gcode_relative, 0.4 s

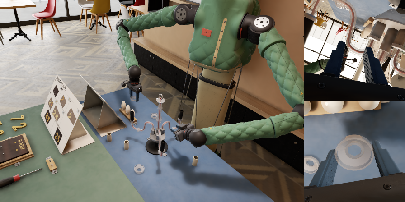R 431 -389 117, 0 -1 -100, -18 -98 0, 55. L 591 43 171, -40 -82 -41, 92 -34 -21, 30. Base. Camera 1525 494 1028, -69 -46 -55, -58 81 5

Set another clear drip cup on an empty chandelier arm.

T1 G91 G1 X53.0 Y45.0 Z64.6 A0.5 B0.1 C0.0 S45.5
T2 G91 G1 X57.6 Y-2.2 Z50.0 A12.8 B-3.1 C-8.7 S30.4
